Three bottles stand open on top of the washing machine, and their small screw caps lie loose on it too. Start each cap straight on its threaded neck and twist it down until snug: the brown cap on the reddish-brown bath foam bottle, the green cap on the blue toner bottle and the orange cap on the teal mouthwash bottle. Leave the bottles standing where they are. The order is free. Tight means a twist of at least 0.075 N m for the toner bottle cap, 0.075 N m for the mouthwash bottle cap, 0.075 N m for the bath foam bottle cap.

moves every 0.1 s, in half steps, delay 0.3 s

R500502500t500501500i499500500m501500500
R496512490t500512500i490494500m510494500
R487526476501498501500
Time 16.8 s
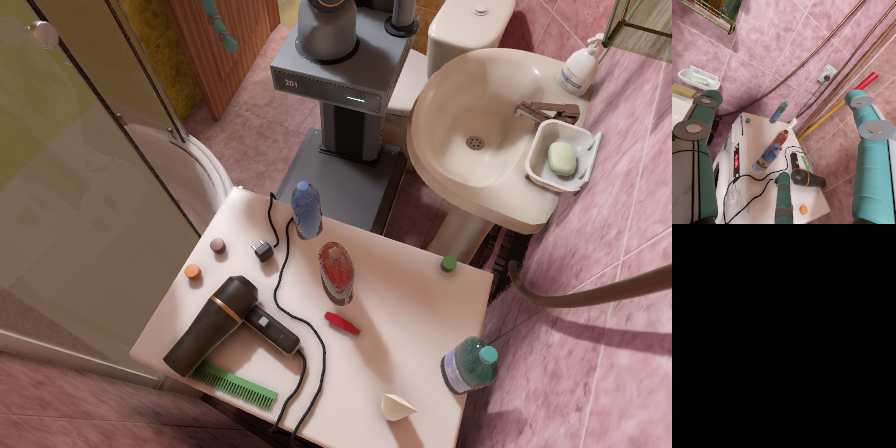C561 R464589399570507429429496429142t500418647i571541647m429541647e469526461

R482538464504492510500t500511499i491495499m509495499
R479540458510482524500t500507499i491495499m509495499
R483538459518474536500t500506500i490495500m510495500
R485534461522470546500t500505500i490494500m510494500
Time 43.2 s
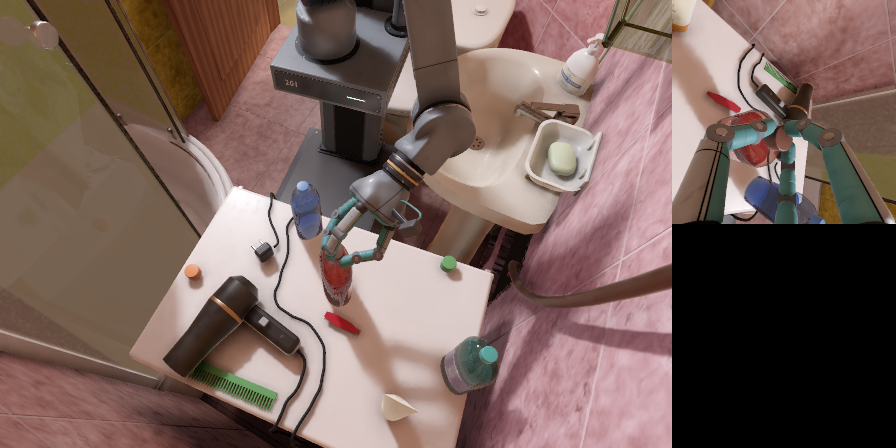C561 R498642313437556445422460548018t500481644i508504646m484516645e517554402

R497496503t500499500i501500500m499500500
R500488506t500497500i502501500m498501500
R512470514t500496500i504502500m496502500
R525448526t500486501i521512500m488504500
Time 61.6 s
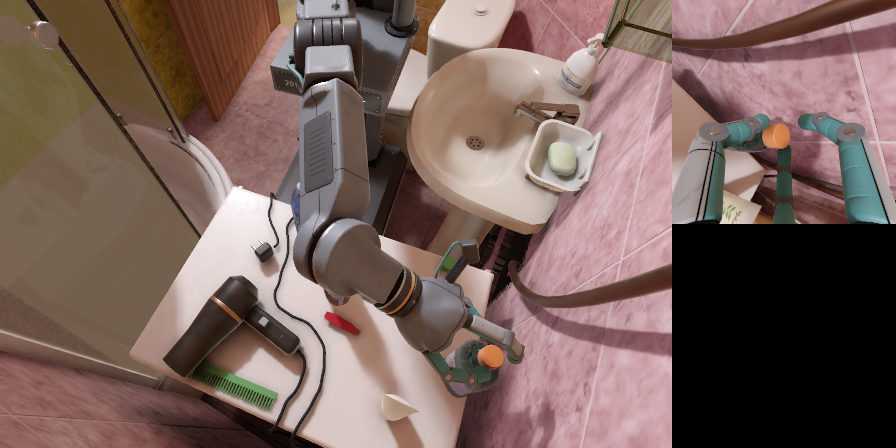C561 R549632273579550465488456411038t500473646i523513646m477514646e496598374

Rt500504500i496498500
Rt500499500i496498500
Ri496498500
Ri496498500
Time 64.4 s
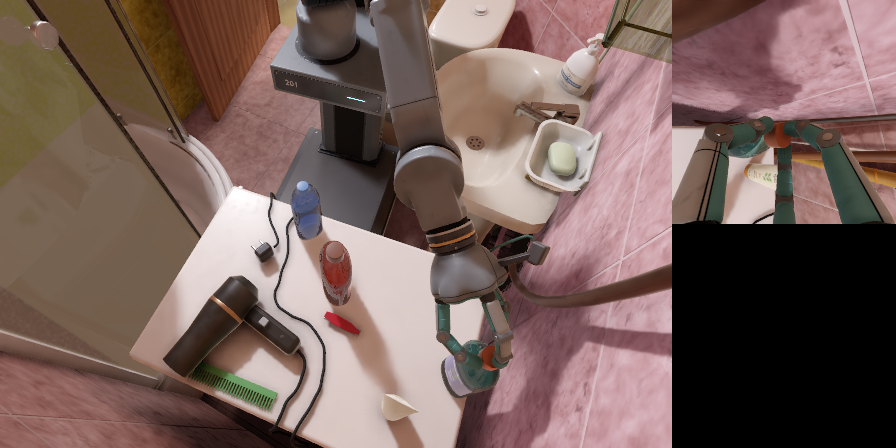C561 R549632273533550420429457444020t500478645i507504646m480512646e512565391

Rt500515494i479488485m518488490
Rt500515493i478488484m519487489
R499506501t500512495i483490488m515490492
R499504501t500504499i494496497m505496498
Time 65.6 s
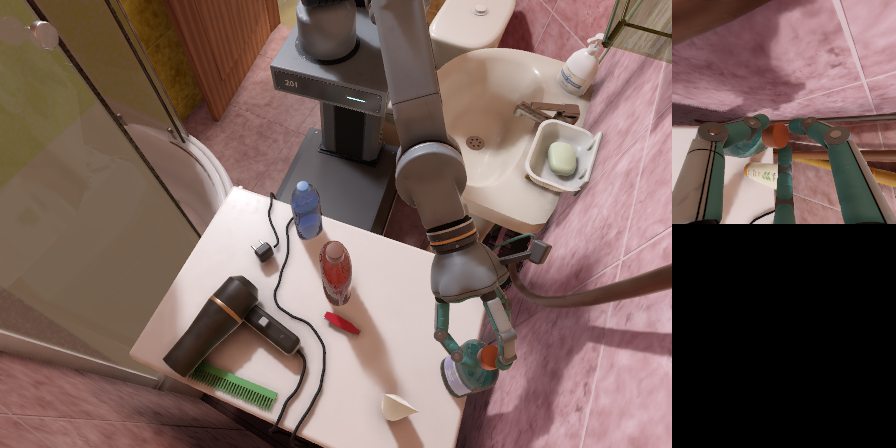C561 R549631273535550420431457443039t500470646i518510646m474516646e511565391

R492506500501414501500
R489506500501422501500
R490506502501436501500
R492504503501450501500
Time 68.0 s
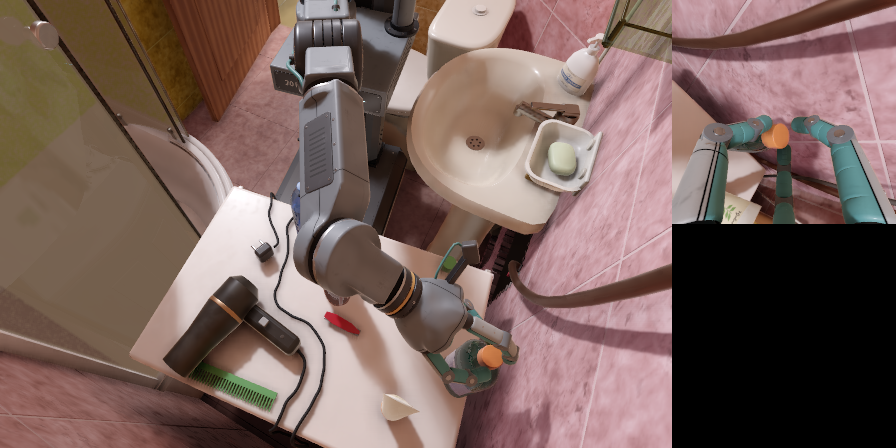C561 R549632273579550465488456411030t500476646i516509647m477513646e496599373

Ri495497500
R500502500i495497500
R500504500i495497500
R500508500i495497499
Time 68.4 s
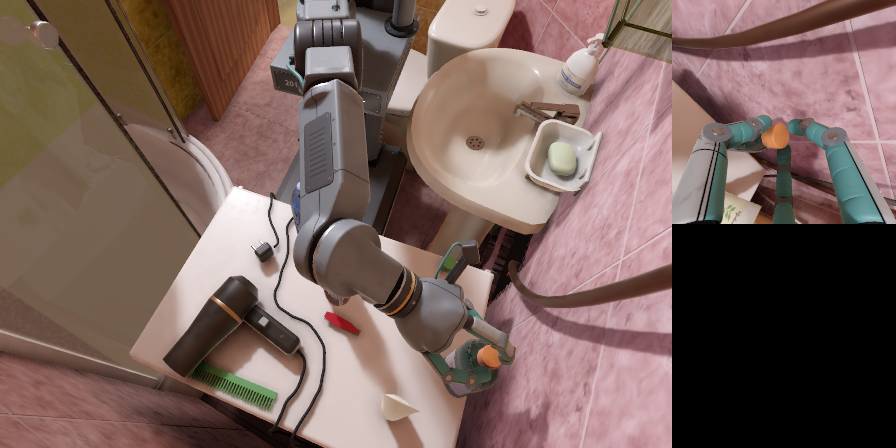C561 R549632273579550465488456411027t500475646i511506647m477513646e496599373

R500508500500504500500t500508497i491495494m509495496
R501510501500514500500t500506498i493496495m507496497
R502510504500526500500m506497498
R502508504501540501500i492496495m505496498
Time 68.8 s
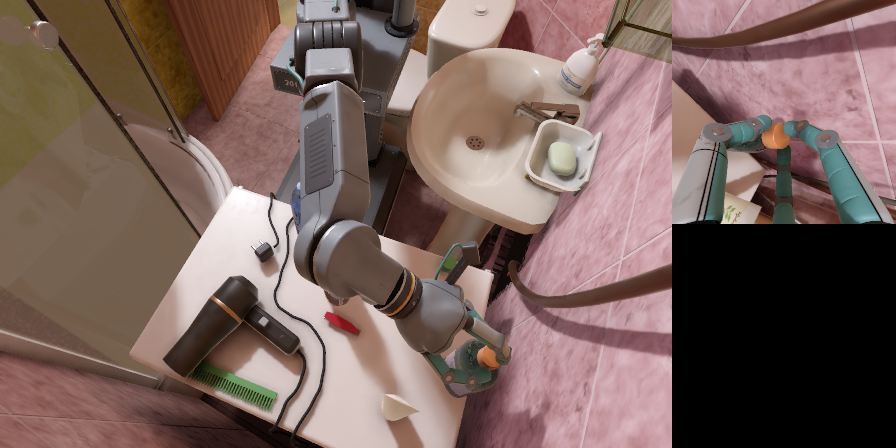C561 R549632273579550465488456411023t500475646i507504647m477513646e496599373

R502508507501552501500t500506498i491495494m506495498
R502508507501558501500i490494494m507495498
R502508507501560501500t500507497i489494493m509494497
R502508507501562501500t500508497i488493492m510493496
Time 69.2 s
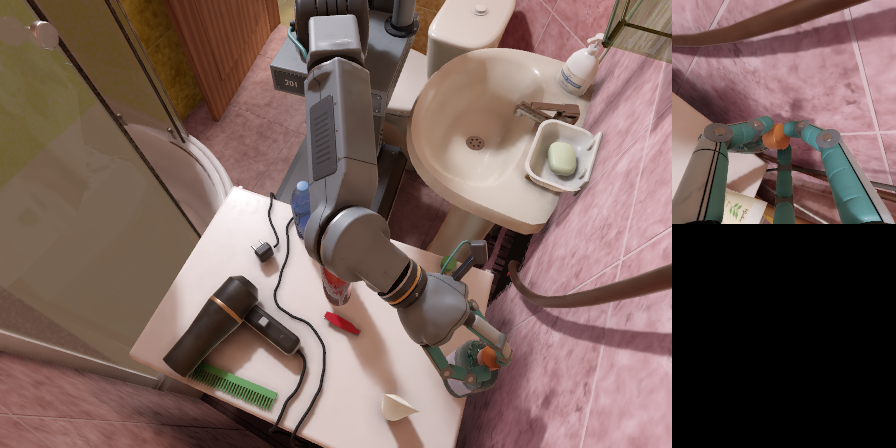C561 R549632272574549454475456414021t500477646i507504646m479513645e498587377

R502508507501560501500
R502508507501554501500t500509497i486492491m511492495
R500508506501548501500t500510496i485492490m512491494
R499508504501540501500t500511495i484491489m513490493
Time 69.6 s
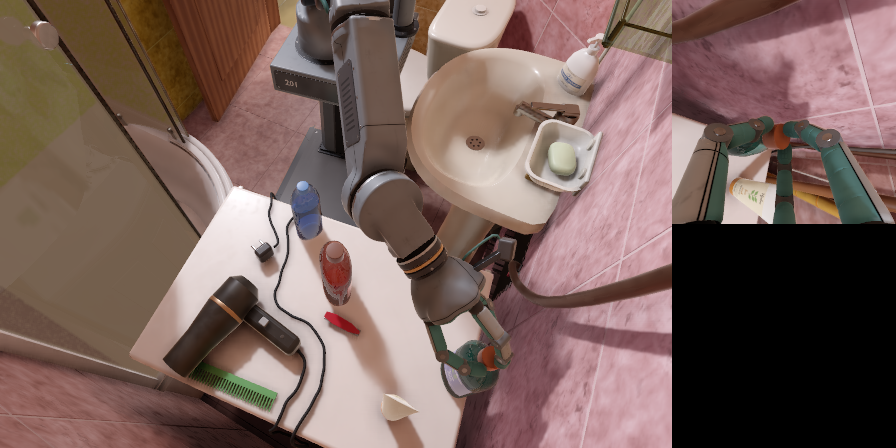C561 R549632272556549433449457426020t500478645i506504646m480513646e503572385

R500508506503530503500t500512495i483491489m514490493
Ri482490488m515489492
R499508504504510501500t500513494i481489487m516488491
Rt500514494i481489486m517487490
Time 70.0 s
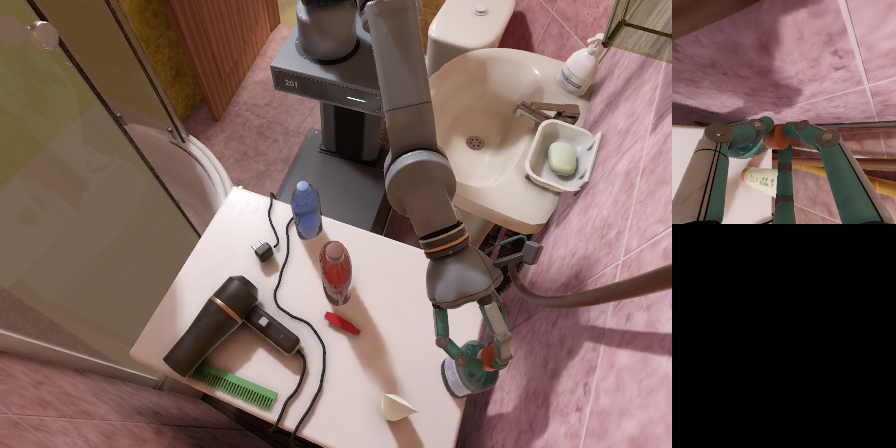C561 R549632272537549421432456441019t500478645i506504646m480513645e510566389

Ri480488485m518487490
Rt500515493i479488484m519486489
Rt500516492i478488483m520486488
Rt500511495i485491490m513490493
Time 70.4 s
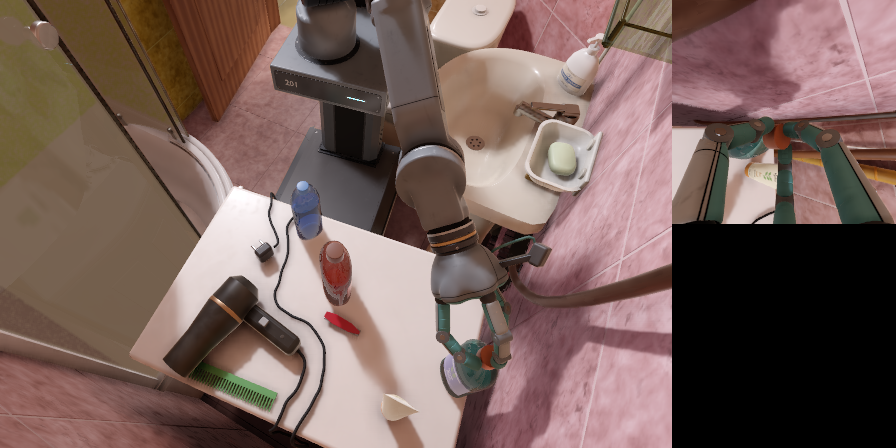C561 R549632272533550420429457445019t500479645i506504646m481513645e512565391

R499504501t500502499i496498498m503498499
R499500501t500498500i501501500m499501500
R499496501t500496500i503502500m497502500
R499494501500498500500t500493500i508504500m494503500
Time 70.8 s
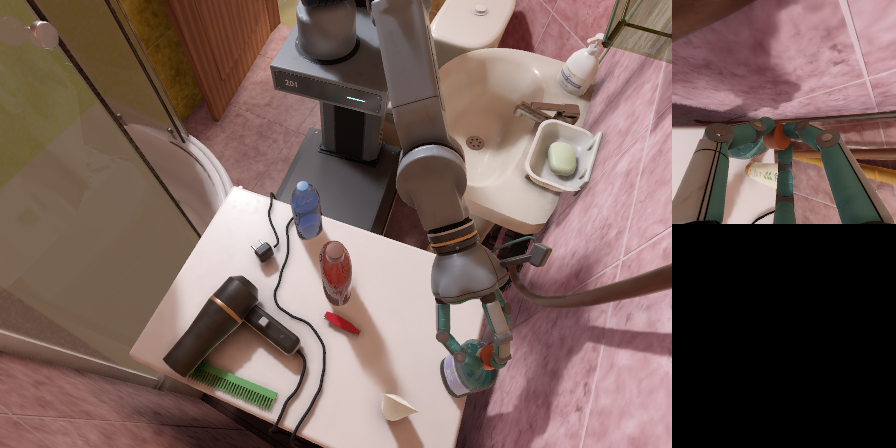C561 R549632272532550420429457445019t500479645i506504646m481513645e512565391

R499494501497488500500t500489501i522512500m489505501
R497494500497476500500t500493501i519511500m493502501
R496498499500462500500t500498501i513508501m499499501
R494500497500450500500i504503500m502498500
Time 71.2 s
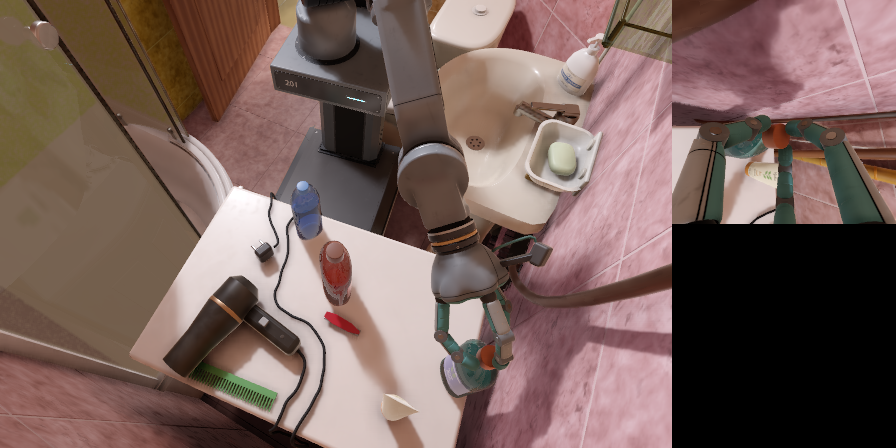C561 R549632272532550420429457444030t500473645i511506646m477516646e512565391

R494502500501438501500
R493504499501432501500
R493504499501428501500
R491506497503430500500
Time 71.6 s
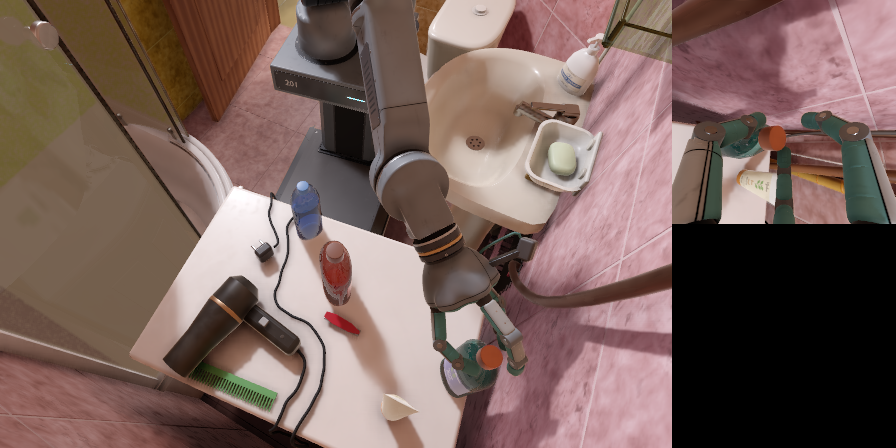C561 R549631272548549427442456432047t500469647i527516647m473516647e508567389

R493504499500436500500
R492506500500448500500
R493504504
R494504506500484500500
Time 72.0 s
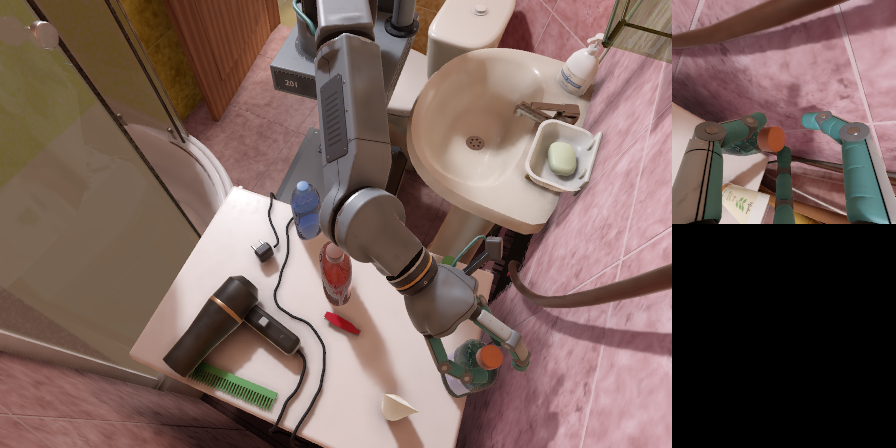C561 R550631272571550451471457415046t500469647i527516646m473516646e500579381

hold
hold
hold
hold
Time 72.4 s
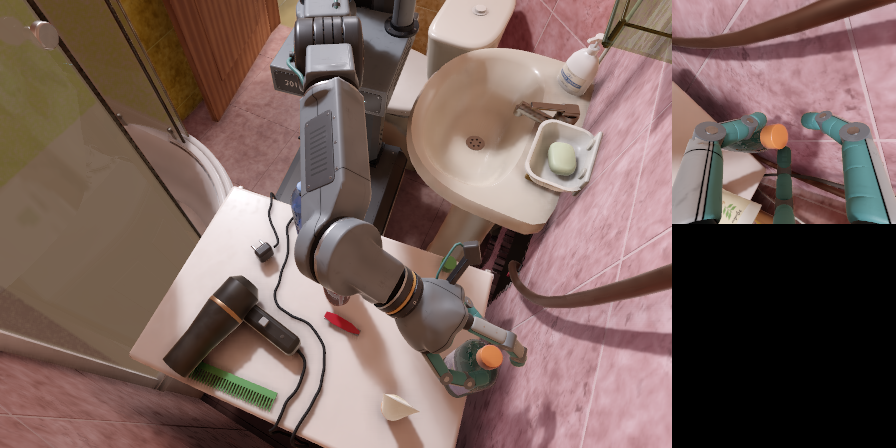C561 R549632273579550464487457411046t500469647i527516646m473516646e496598374

hold
hold
R501500501
hold
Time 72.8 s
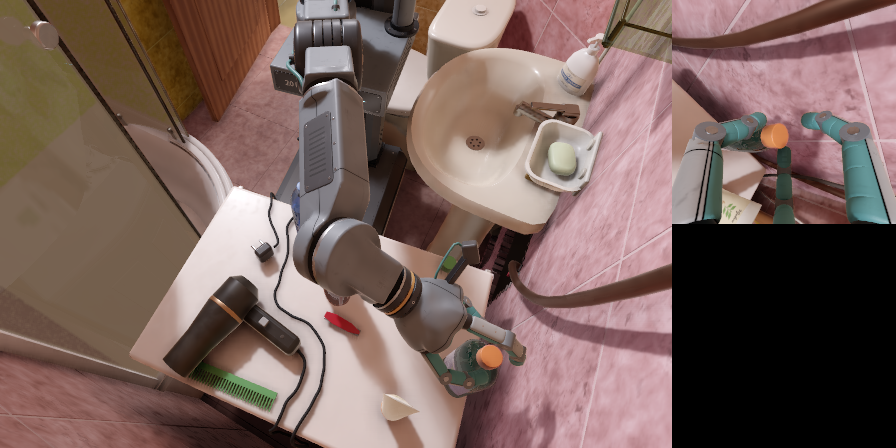C561 R549632273579550465488457411046t500469647i527516646m473516646e496599373

hold
R501500501
hold
hold
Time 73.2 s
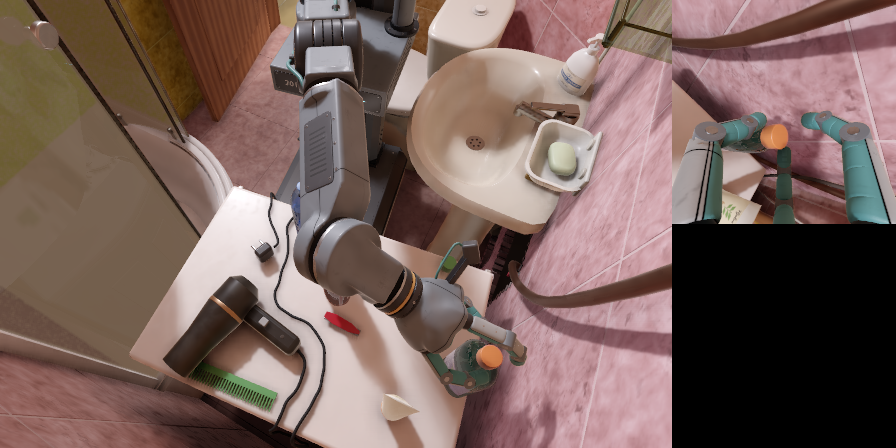C561 R549631273579550465488457411046t500469647i527516646m473516646e496599373

hold
R499504501t500505500i497498500m504497500
hold
R496504502t500505500i497498500
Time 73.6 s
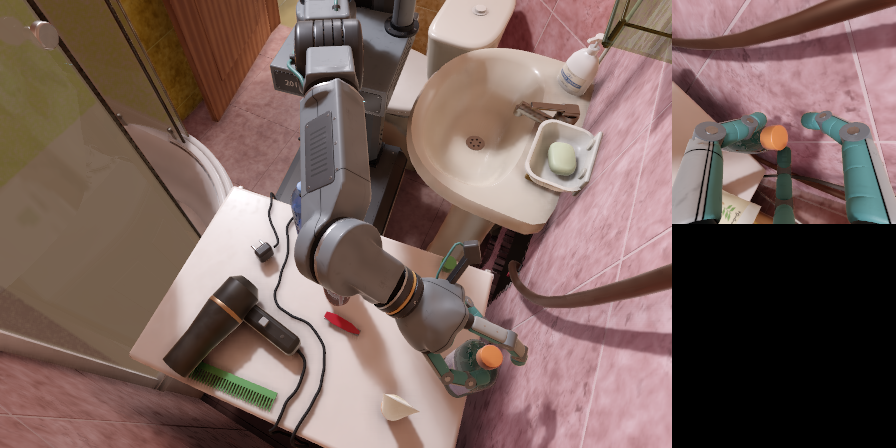C561 R549631273579550465488457411046t500469647i527516646m473516646e496598373

Rt500505500i496498500m504498500
R499502501t500505500i496498500m504498500
Rt500505500i497498500m504498500
Rt500500499i496498500m499500500
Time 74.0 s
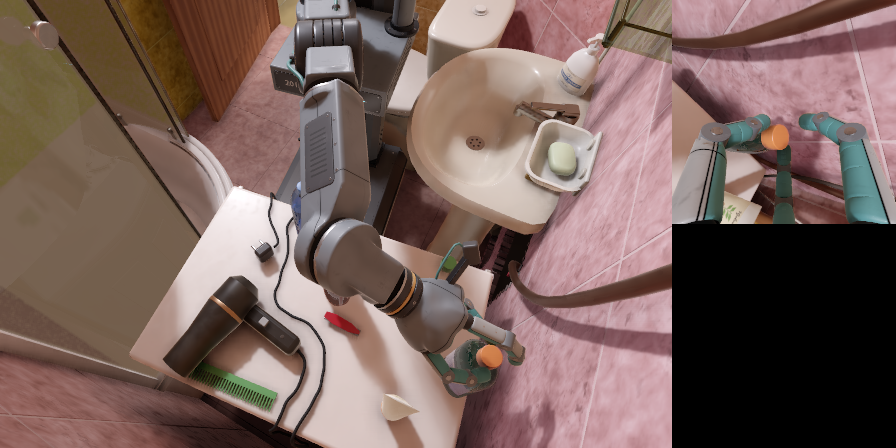C561 R549632273579550465488457411038t500474647i524514646m477513647e496598373

Rt500499500i497498501m499500500
Ri496498500
Ri496497500
Ri495497500
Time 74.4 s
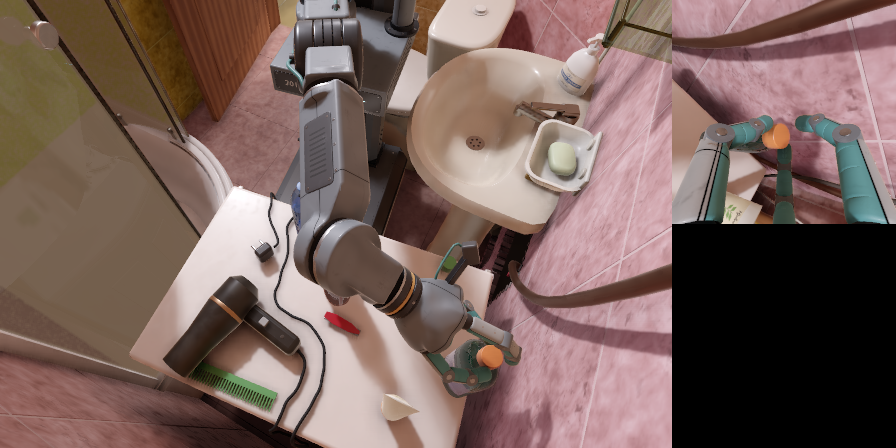C561 R549632273579550465488457411032t500477647i520512646m478513647e496598374

hold
Ri496497500
Ri495497500
R499502501i495497500
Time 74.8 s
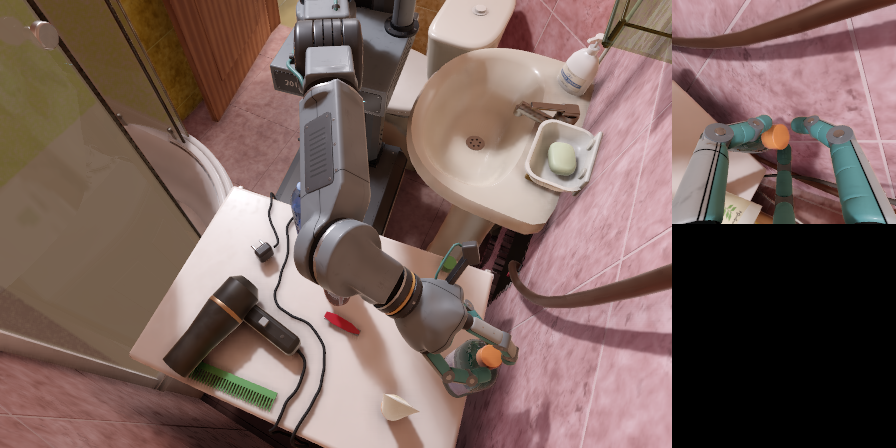C561 R549632273579550465488457411029t500476647i515509647m477513647e496598374

R499504501i495497500
R499506501i495497500
R501508501i495497500
R501508501500510500500t500507497i492496495m508495496
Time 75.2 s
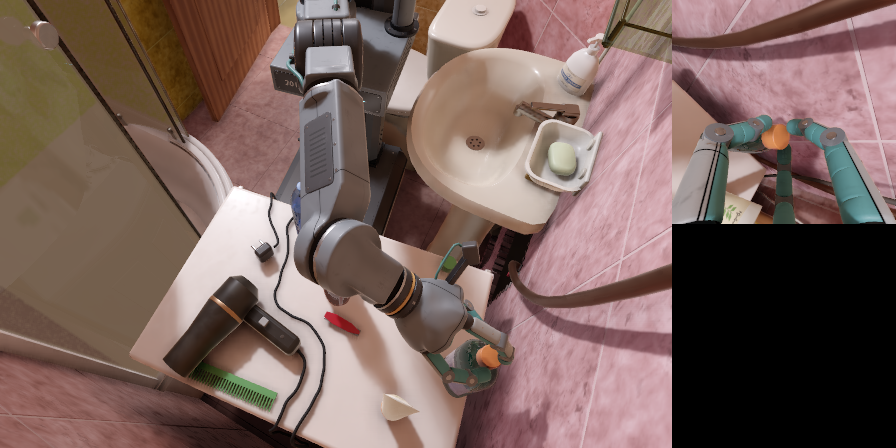C561 R549632273579550465488457411026t500476647i510506647m477514647e496598374

R503510503500524500500t500519492i479488484m523486488
R504508504500540500500t500529484i467481468m534480476
R503508506501550501500t500533480i463479461m538477470
R502508507501556501500
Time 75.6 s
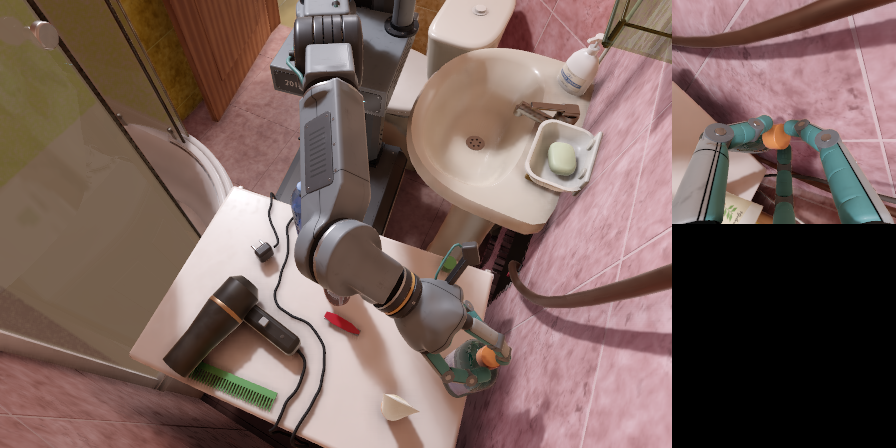C561 R549633273578550463485456411021t500477646i508504647m479513646e496597374

R502508507501560501500t500531481i465480463
R500508508501562501500m536476470
R502508507501560501500t500530481
R502508507503556503500
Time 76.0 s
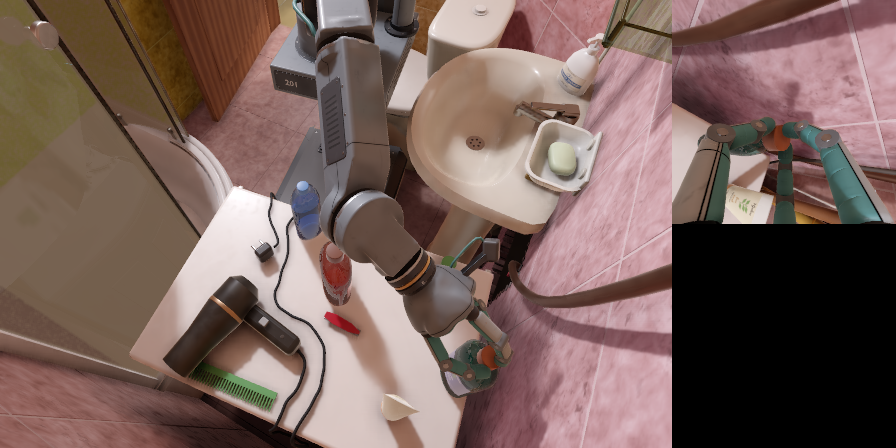C561 R550633272567549444463457418017t500480645i505503645m481513645e500579381

R500508506503550503500
R500506506501540501500
R500508506501532501500
hold
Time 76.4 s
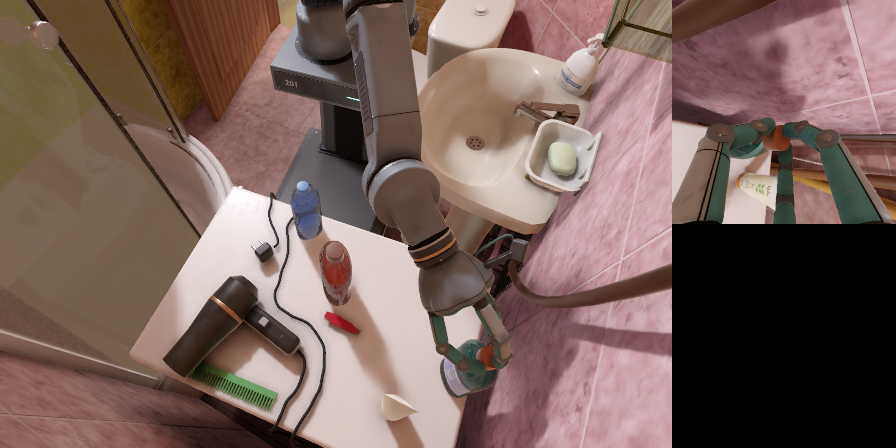C561 R549633272546549426439457433017t500480645i505503645m481513645e507568387

R499508504503512503500
hold
Ri466480464
hold
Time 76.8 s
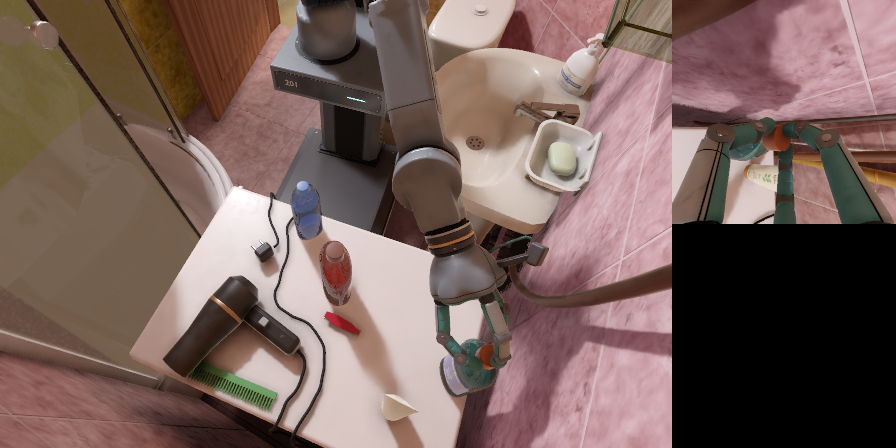C561 R549633272534549420429457444017t500480645i505503645m481513645e511566390

hold
R500504503t500524487i472484475m529480479
R500500503t500508496i489494493m511492495
R500498503t500499500i501500500m499500500
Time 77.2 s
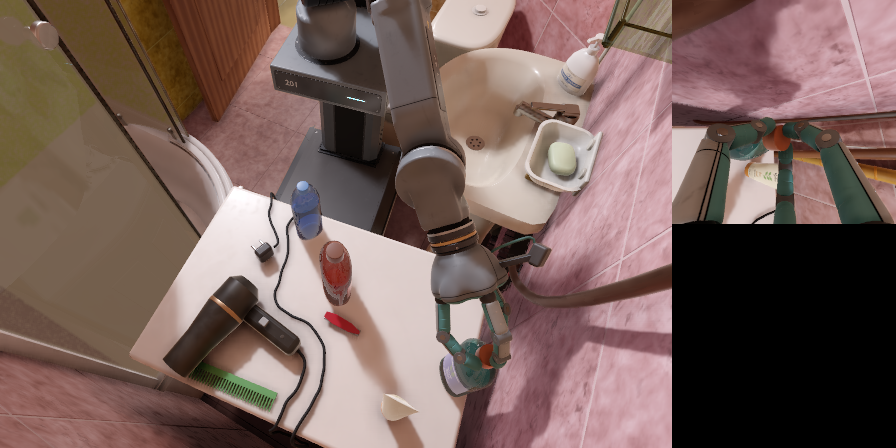C561 R549633272532550419429457445017t500480645i505503645m481513645e512565391

R499494501500498500500t500497500i502501500m498501500
R499494501500490500500t500496500i504502500m496502500
R497494500500480500500t500488500i521512500m491504500
R496496499500464500500t500489501m490504500
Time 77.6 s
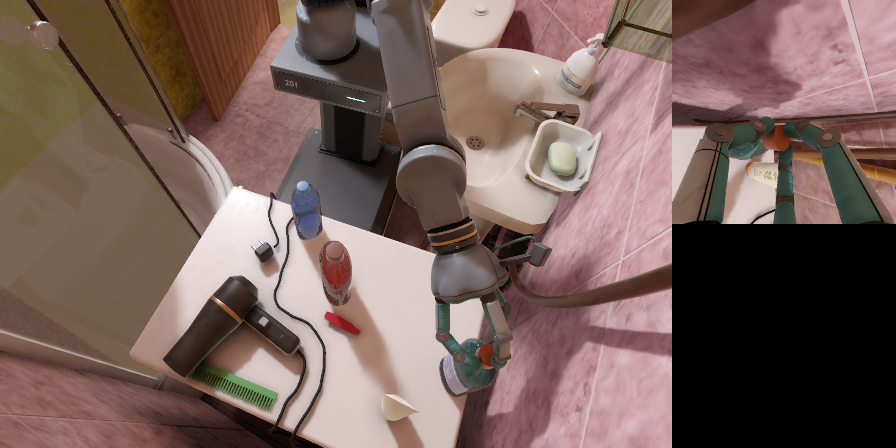C561 R549632273532550419429457445021t500478646i507504646m480514646e512565391

R494500500500452500500t500495501i515509501m495502501
R494502500501440499500m501498500
R493504499500434500500t500502500
R493506499501428501500
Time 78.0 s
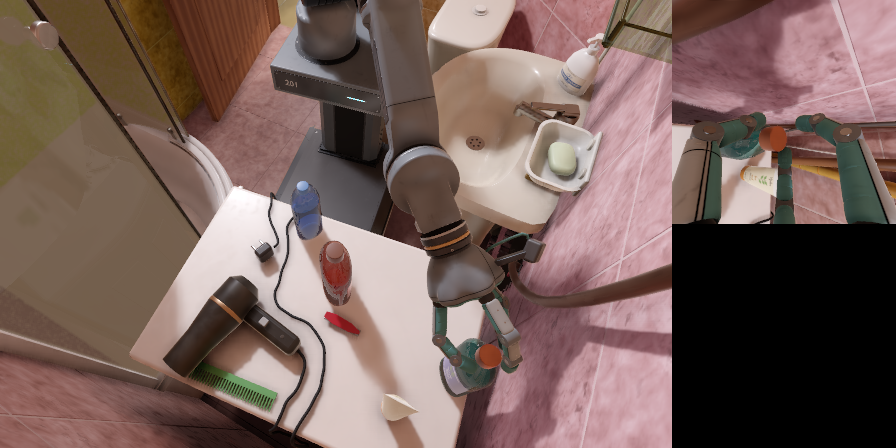C561 R549631272541549424436456437047t500467646i523514646m471518646e510565390

R493504499501428501500
R493504499501434501500
R492504500500446500500
R492506503500464500500
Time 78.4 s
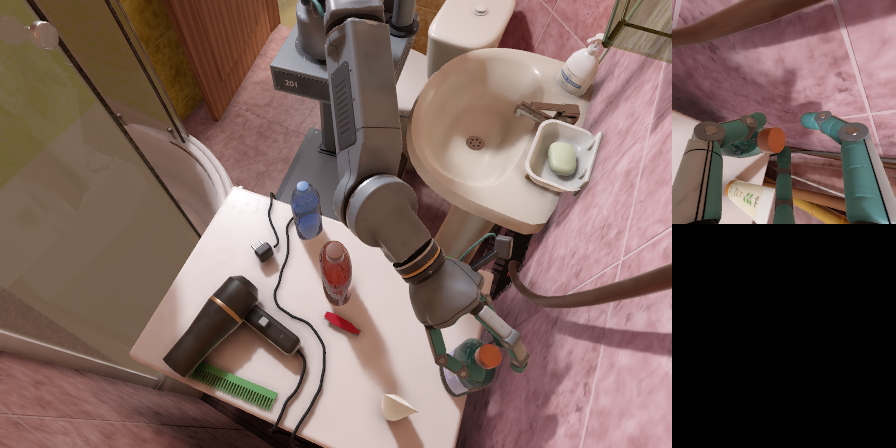C561 R550631272566549443462456419046t500469646i526515647m473516646e502574384

hold
hold
hold
hold
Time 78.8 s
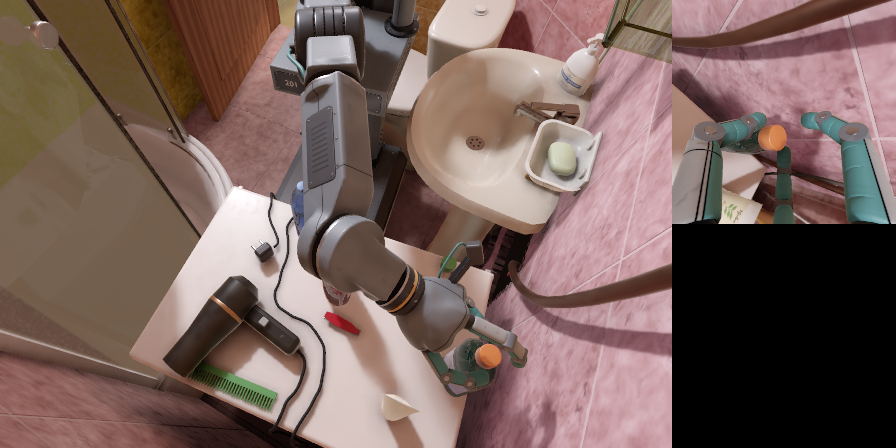C561 R549632272578550463486457411046t500469646i526515647m473515646e497595375

hold
R499502501t500504500i495497500m504498500
R497502503
Rt500504500m504498500
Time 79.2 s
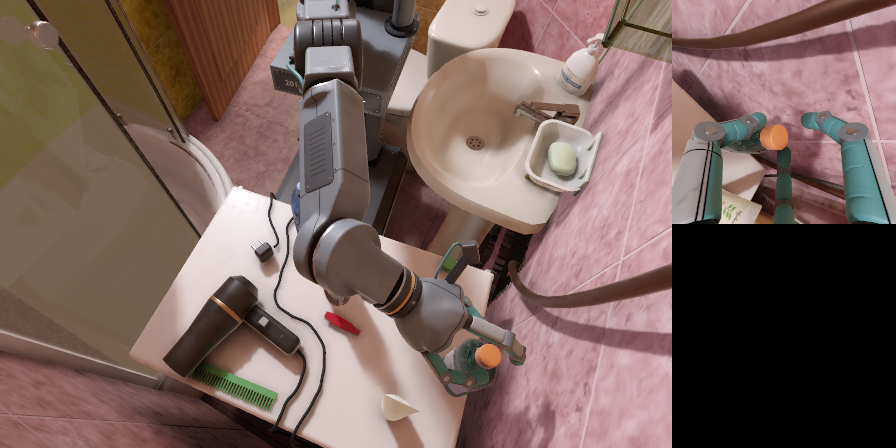C561 R549632273579550465488457411046t500469646i526515647m473515646e496598373

R497502503t500504500i495497500m504498500
Rt500504500i495497500m504498500
Rt500504500m504498500
R499500501t500504500i495497500m499500500
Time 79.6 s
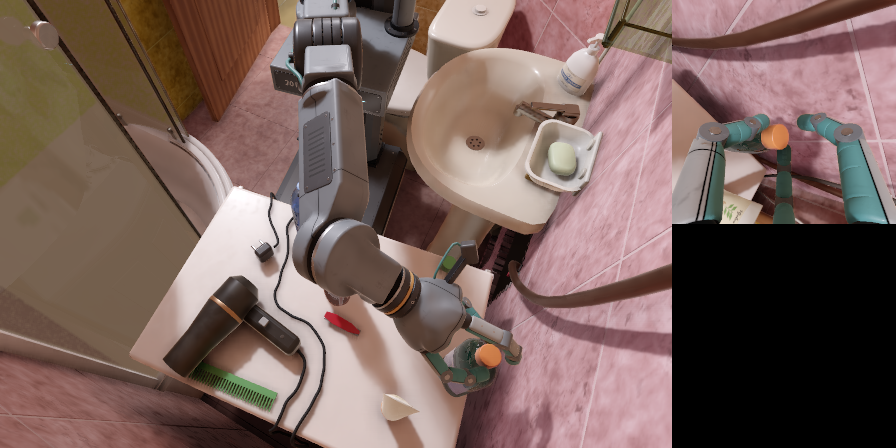C561 R549632273579550465488457411037t500473646i522513647m477513646e496598374

Rt500499500i495497500
Rt500499500i495497500
Ri495497500
Ri495497500
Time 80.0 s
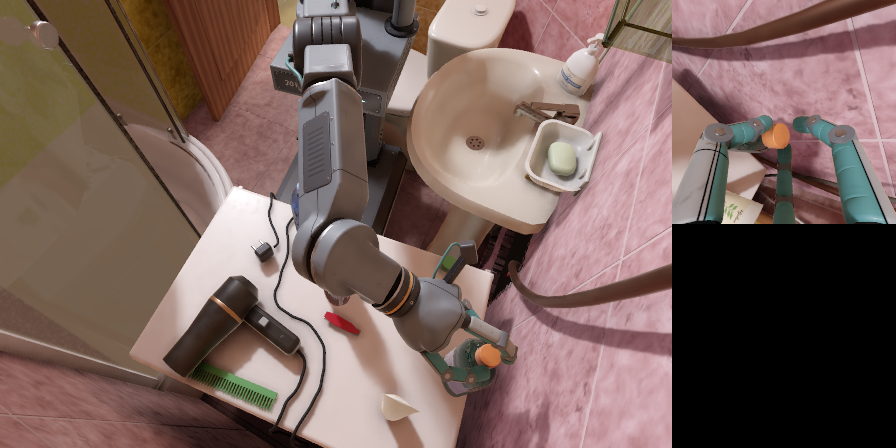C561 R548632273579550465488457411030t500477647i516510647m478513647e496598374

Ri495497500
Ri495497500
Ri495497499
R499502501i495497499
